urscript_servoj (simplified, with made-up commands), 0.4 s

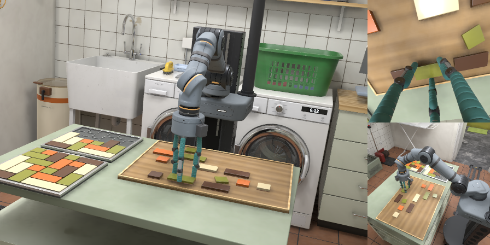R joints -32 29 50 77 -17 62 -47, 645 103 33, 0 0 -100, -53 84 0, 58. Torso joints 704. Camera 1891 456 573, -92 -27 -27, -31 95 9
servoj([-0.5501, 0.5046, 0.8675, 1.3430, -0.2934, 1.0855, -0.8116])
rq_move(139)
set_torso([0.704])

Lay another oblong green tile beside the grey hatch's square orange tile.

servoj([-0.5167, 0.5768, 0.7345, 1.4941, -0.2865, 1.0643, -0.9105])
rq_move(158)
